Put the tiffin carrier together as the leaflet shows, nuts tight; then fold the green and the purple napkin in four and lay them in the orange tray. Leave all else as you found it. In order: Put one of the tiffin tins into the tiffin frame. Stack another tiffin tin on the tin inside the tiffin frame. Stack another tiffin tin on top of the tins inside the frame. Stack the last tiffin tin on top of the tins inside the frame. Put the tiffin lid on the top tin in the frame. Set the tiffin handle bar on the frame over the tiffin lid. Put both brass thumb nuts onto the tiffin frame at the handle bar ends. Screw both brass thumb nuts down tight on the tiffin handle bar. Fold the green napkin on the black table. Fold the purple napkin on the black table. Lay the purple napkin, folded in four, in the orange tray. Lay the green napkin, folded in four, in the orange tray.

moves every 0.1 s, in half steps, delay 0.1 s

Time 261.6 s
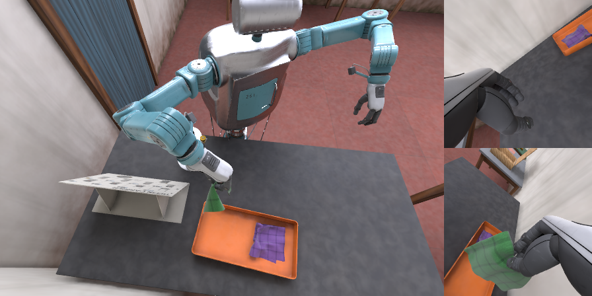C559 R493633306499600495591500460000t515536624i521551625m505551625e427625354 L633655385500600500487500599033t515477624i521429625m504429625e655614478

hold
hold
hold
hold
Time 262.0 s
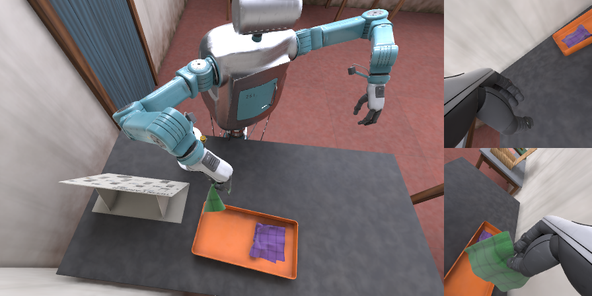C559 R493633306499600495591500460000t515536624i521551625m505551625e427625354 L633655385500600500487500599033t515477624i521429625m504429625e655614478

hold
hold
hold
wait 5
Re495490504
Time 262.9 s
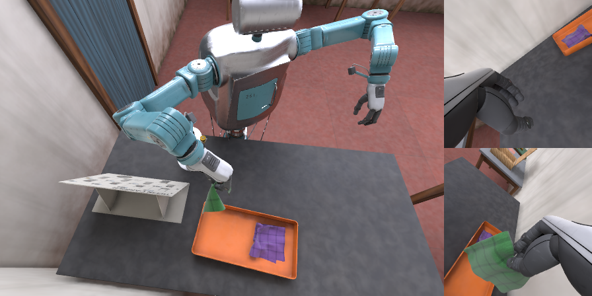C559 R493633306499600495591499460000t515536624i521551625m505551625e427625354 L633655385500600500487500599033t515477624i521429625m504429625e655614478

Re491478511 Le500500500
Re490474513 Le500500500
Re493476512
Re490480513
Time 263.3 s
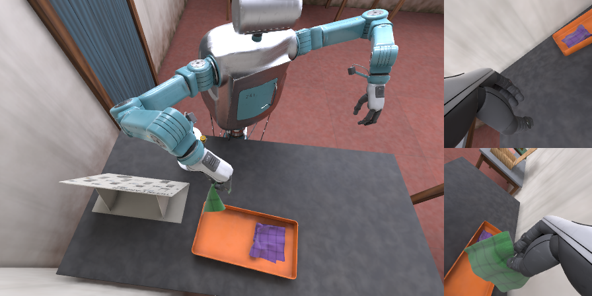C559 R493633306498600495591500460000t515536624i521551625m505551625e425622356 L633655385500600500487500599033t515477624i521429625m504429625e655614478

Re494478511
Re494478511
Re495482509
Re494482511
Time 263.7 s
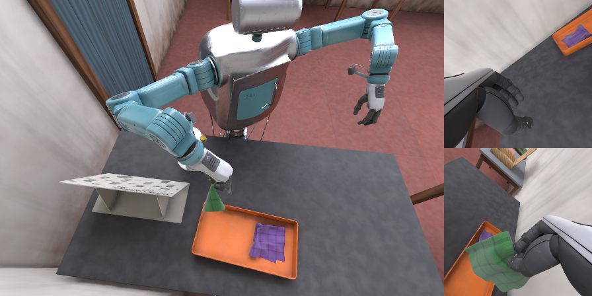C559 R493633306498600495591500460000t515536624i521551625m505551625e424616359 L633655385500600500487500599033t515477624i521429625m504429625e654614478

Re497476510
Re497478510
Re497478510
Re499474512
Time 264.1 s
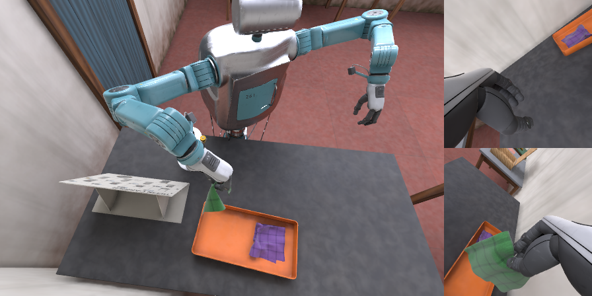C559 R493633306498600495591500460000t515536624i521551625m505551625e423612361 L633655385500600500487500599033t515477624i521429625m504429625e654614478

hold
Re498490506
hold
hold
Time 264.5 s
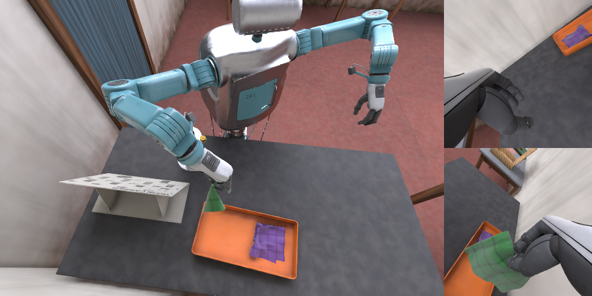C559 R493633306499600495591499460000t515536624i521551625m505551625e422609362 L633655385500600500487500599033t515477624i521429625m504429625e654614478

hold
hold
hold
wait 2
R492522497500498500500
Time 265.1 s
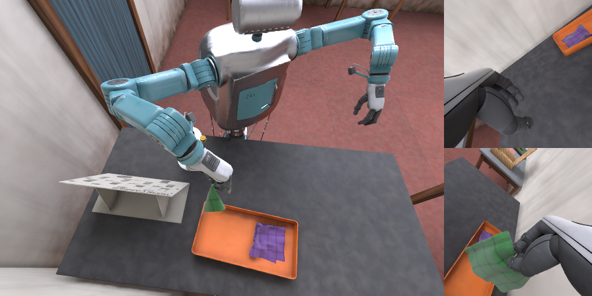C559 R493633306499600495591499460000t515536624i521551625m505551625e422609362 L633655385500600500487500599033t515477624i521429625m504429625e654614478

R485546493500496500500
R480566490500494500500
R476574489499492502500
R476578489497492500500
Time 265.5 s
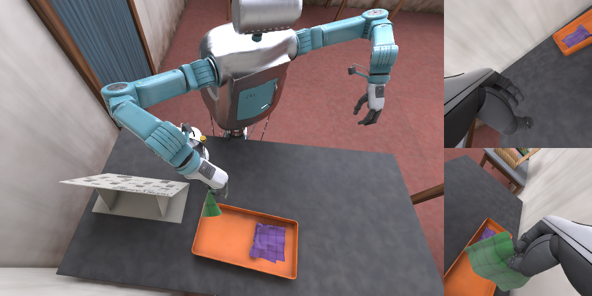C559 R489645304498600495593500464000t515536624i521551625m505551625e419615363 L633655385500600500487500599033t515477624i521429625m504429625e654614478

R476578489497492500500
R476578489499492502500
R474578488500492500500
R474580488500492500500
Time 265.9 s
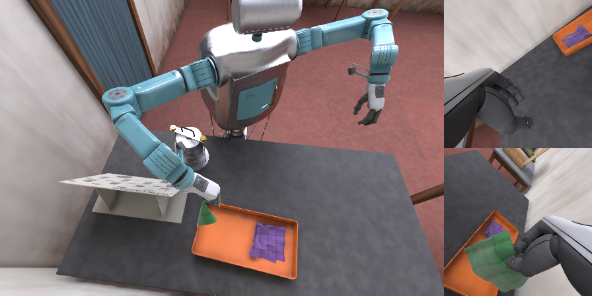C559 R484660302498600494595500469000t515536624i521551625m505551625e417621364 L633655385500600500487500599033t515477624i521429625m504429625e654614478

R476580489499492502500
R476578489497492500500
R476578489497492500500
R477578490499492502500
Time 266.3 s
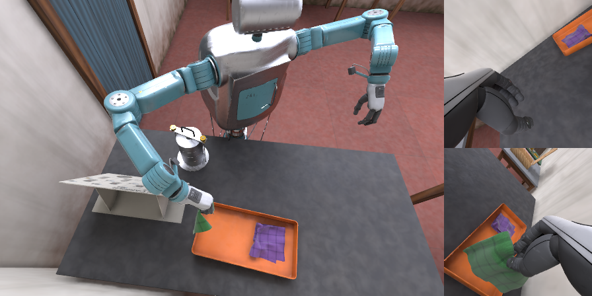C559 R478679299498600493597500475000t515536624i521551625m505551625e416626365 L633655385500600500487500599033t515477624i521429625m504429625e654614478

R483574489500494500500
R493566492500496500500
R502560494
R512554494
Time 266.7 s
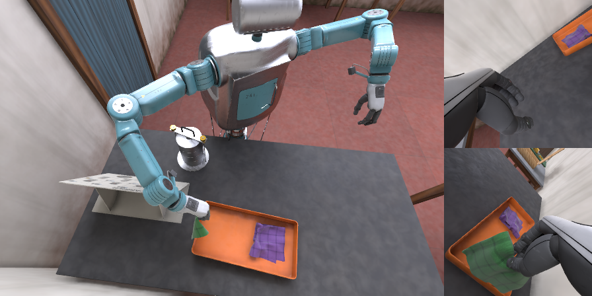C559 R476693297498600493598500478000t515536624i521551625m505551625e418627363 L633655385500600500487500599033t515477624i521429625m504429625e654614478

R516552495
R521552496e519516479
R522550494e518520483
R529546492
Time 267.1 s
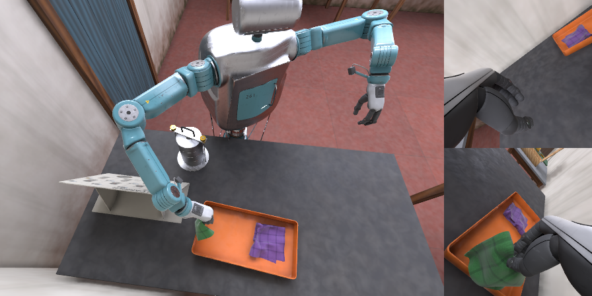C559 R481705296498600493598500478000t515536624i521551625m505551625e423631358 L633655385500600500487500599033t515477624i521429625m504429625e655614478

R536544492498498499500
R542542492
R544540489
R544538489
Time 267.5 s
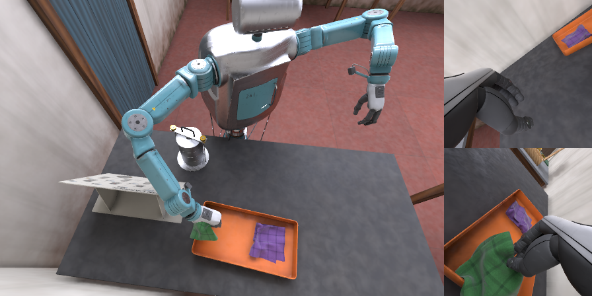C559 R489715294499600492598500479000t515536624i521551625m505551625e430634352 L633655385500600500487500599033t515477624i521429625m504429625e654614478

R544538489
R544540489
R546540490
R545538491
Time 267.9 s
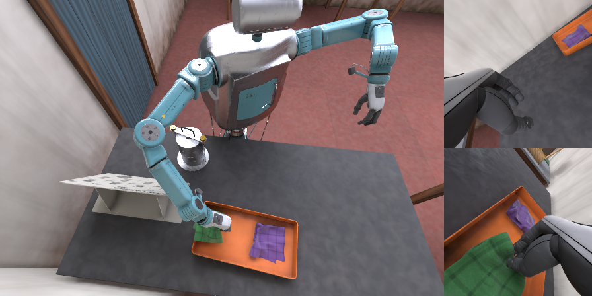C559 R499723292499600493598500479000t515536624i521551625m505551625e439639347 L633655385500600500487500599033t515477624i521429625m504429625e654614478

R543538490e548516477
R544538489e549520479
R544536489e545528484
R540530491
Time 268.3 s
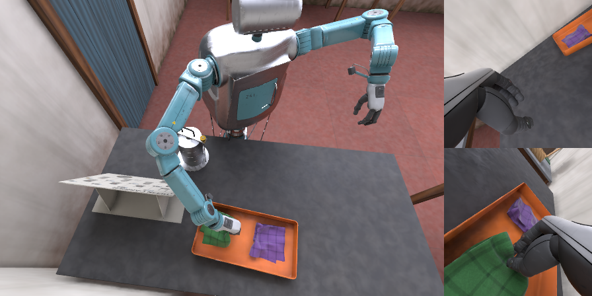C559 R508731290499600493598500479000t515536624i521551625m505551625e449644343 L633655385500600500487500599033t515477624i521429625m504429625e655614478

R535518491
R521508496
hold
hold
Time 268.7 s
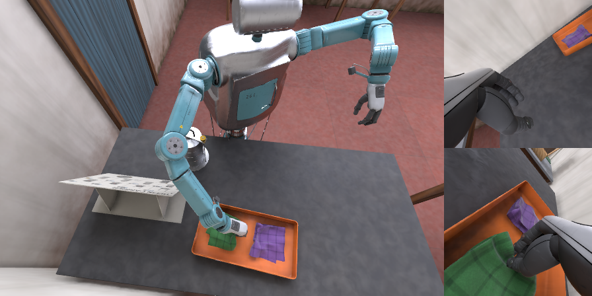C559 R513734289499600492598500479000t515536624i521551625m505551625e453646342 L633655385500600500487500599033t515477624i521429625m504429625e655614478

hold
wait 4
R501500498t501510497
R504500498t501504499i500500499m500503500
R507500498t500494500i500512500m499513500
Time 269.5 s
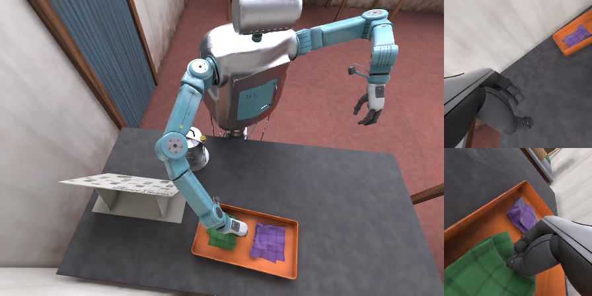C559 R514734289499600492598500479000t515536624i521551625m504552625e454646342 L633655385500600500487500599033t515477624i521429625m504429625e655614478

R508500499t500488501i500519501m500515500
R517498498t500487501i500517500m500515500
R524494496
R528490494
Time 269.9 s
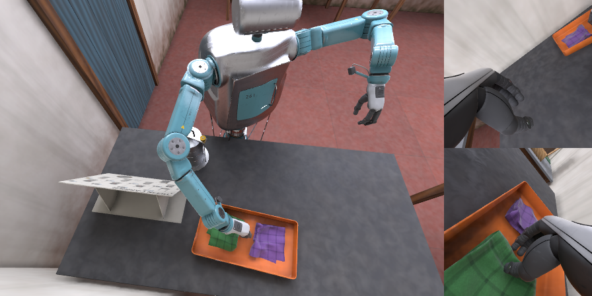C559 R517733288499600492598500479030t515525625i521570625m504569625e456646341 L633655385500600500487500599033t515477624i521429625m504429625e655614478

R525482494i500501500
R516464495
R508444499
R500430507502500501500
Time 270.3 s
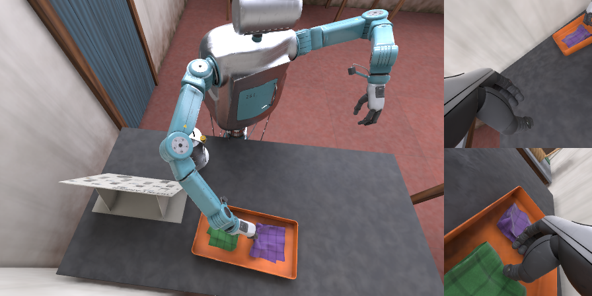C559 R521726288499600492598500479033t515523625i521571625m504571625e457641340 L633655385500600500487500599033t515477624i521429625m504429625e655614478

R491424518
R475420536503500500500
R461420551506500499500
R456420557506500499500e415462541
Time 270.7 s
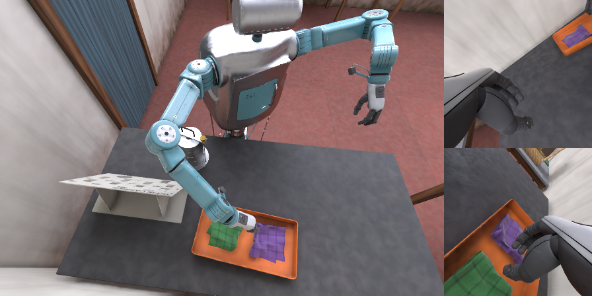C559 R516709294499600494598500479033t515523625i521571625m504571625e446629343 L633655385500600500487500599033t515477624i521429625m504429625e655614478

R455422559506500499500e416478547
R453420557506500499500e420486552
R454422556506500499500
R460430552506500499500
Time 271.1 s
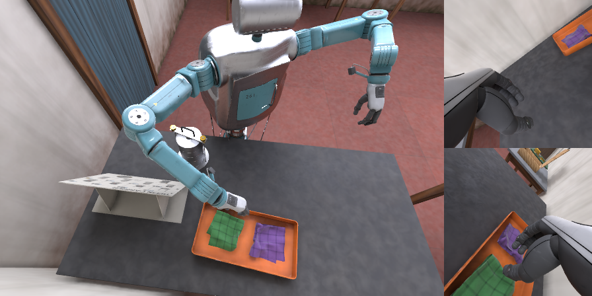C559 R507694305499600496598500479033t515523625i521571625m504571625e432625350 L633655385499600500487500599033t515477624i521429625m504429625e655614478

R466440544506500499500
R474456533
R481468521503500500500
R489484511
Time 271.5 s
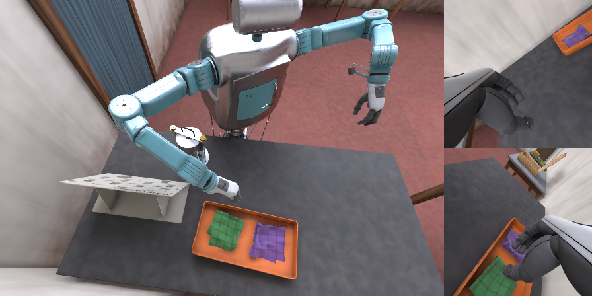C559 R500682314500600499598500479033t515523625i521571625m504571625e420625361 L633655385500600500487500599033t515477624i521429625m504429625e655614478

R496496505
hold
R501500498
hold
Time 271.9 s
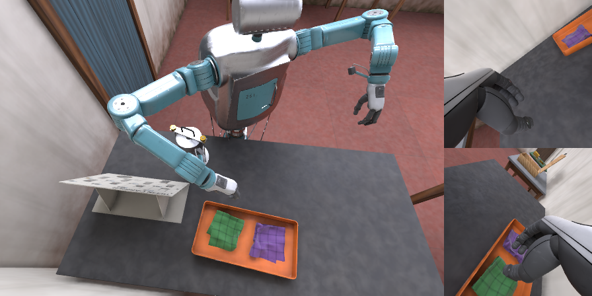C559 R500681315500600500598500479033t515523625i521571625m504571625e420626361 L633655385500600500487500599033t515477624i521429625m504429625e655614478

hold
hold
hold
hold
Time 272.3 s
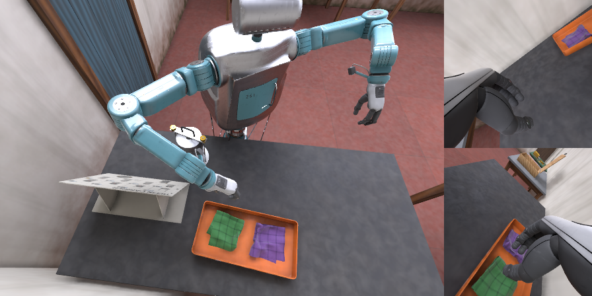C559 R500681315500600500598500479033t515523625i521571625m504571625e420626361 L633655385500600500487500599033t515477624i521429625m504429625e654614478

hold
hold
hold
hold
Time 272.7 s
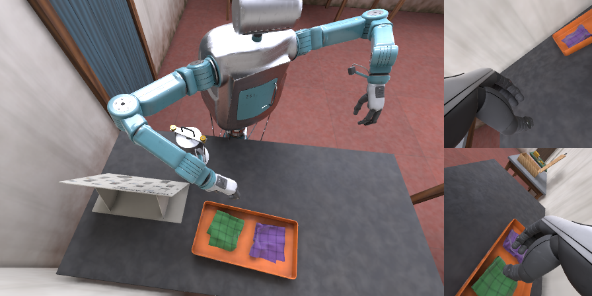C559 R500681315500600500598500479033t515523625i521571625m504571625e420626361 L633655385500600500487500599033t515477624i521429625m504429625e655614478

done
